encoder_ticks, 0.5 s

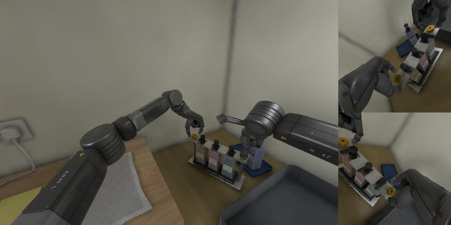R joints 109 17 -88 78 -116 80 -115, 645 -33 936, 0 0 -100, 100 -5 0, 25, tips 14 19 125, 15 74 126, 7 43 67, -10 40 60, -22 41 54. L joints 105 27 -81 49 100 -67 -23, 708 180 937, -1 0 -100, -72 69 0, 27, tips 16 -18 124, 15 -76 125, 7 -43 68, -9 -40 60, -21 -39 54. Torso joints 177. Base. Head 25 14. Camera 172 41 1294, 82 41 -40, 42 -90 -7
3284,2239,1047,2931,725,2955,745,25,14,19,125,15,74,126,7,43,67,-10,40,60,-22,41,54,3238,2357,1132,2609,3182,1282,1785,27,16,-18,124,15,-76,125,7,-43,68,-9,-40,60,-21,-39,54,177,0,0,2048,2337,2211

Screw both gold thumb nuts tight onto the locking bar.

3302,2268,1092,2917,804,2899,530,34,14,13,124,14,80,126,7,43,74,-9,40,66,-22,40,57,3302,2378,1073,2706,3068,1300,2107,33,16,-13,124,15,-80,125,6,-43,74,-9,-40,65,-21,-39,59,177,0,0,2048,2335,2212
